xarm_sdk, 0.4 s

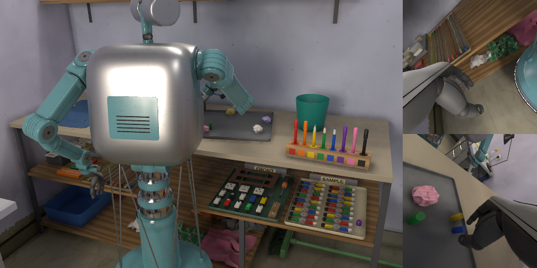R 501 -74 811, 22 14 -97, -54 84 0, 16, tips 15 25 124, 15 69 125, 6 43 74. L 111 323 564, -26 0 -97, -97 0 26, 46, tips 15 -16 124, 21 -77 125, 4 -77 125. Base. Camera -1258 -467 1456, 91 19 -38, 19 -98 -4
right.set_servo_cartesian([501.3, -74.0, 811.2, -180.0, 14.8, -147.3])
right.set_gripper_position(144)
right.move_thumb(15.0, 24.8, 123.8)
right.move_index(15.0, 69.0, 125.3)
right.move_middle(6.1, 43.2, 74.2)
left.set_servo_cartesian([110.6, 323.1, 563.9, 165.0, -0.1, -90.2])
left.set_gripper_position(410)
left.move_thumb(15.1, -16.0, 124.3)
left.move_index(21.1, -77.4, 125.4)
left.move_middle(4.3, -77.4, 125.0)
base.move(0.0, 0.0, 0.0)

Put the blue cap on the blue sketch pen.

right.set_servo_cartesian([501.1, -73.8, 795.2, -179.9, 14.9, -147.3])
right.set_gripper_position(72)
right.move_thumb(15.0, 30.6, 124.5)
right.move_index(15.1, 61.8, 125.4)
right.move_middle(6.5, 43.5, 73.9)
left.set_gripper_position(411)
left.move_thumb(15.3, -16.2, 124.4)
left.move_index(21.0, -77.6, 125.4)
left.move_middle(4.3, -77.3, 125.1)
